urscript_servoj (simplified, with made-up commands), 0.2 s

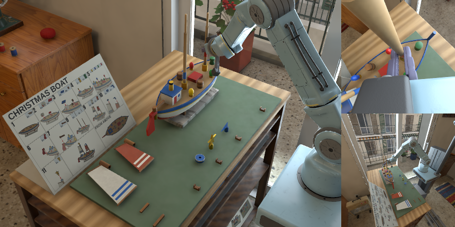R joints 6 38 -22 110 2 -23 24, 646 -257 216, 70 -42 -57, -51 -86 1, 10. Torso joints 575. Base. Camera -31 942 1054, 44 -62 -65, -82 -57 0
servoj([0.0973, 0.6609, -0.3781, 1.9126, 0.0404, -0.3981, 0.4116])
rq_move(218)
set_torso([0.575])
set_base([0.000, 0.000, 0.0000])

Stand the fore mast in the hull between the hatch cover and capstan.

servoj([0.0972, 0.6694, -0.3782, 1.9149, 0.0467, -0.4102, 0.4139])
rq_move(255)
